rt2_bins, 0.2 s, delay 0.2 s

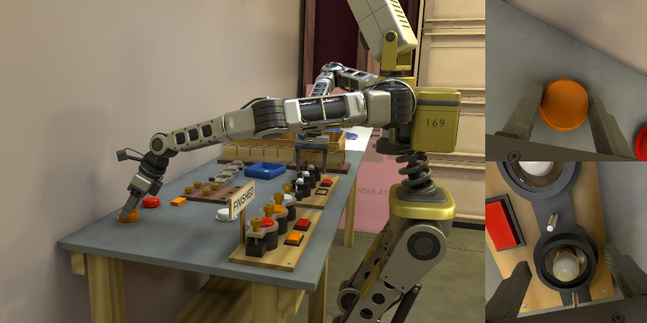R 295 -157 50, 0 0 -100, 100 -2 0, 79. L 698 370 27, 50 12 -86, 24 -97 0, 49. Base. Camera 65 1339 417, 30 -93 -22, -95 -31 0

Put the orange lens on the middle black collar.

0 129 127 140 128 128 128 72 125 125 138 128 128 128 150 128 128 128
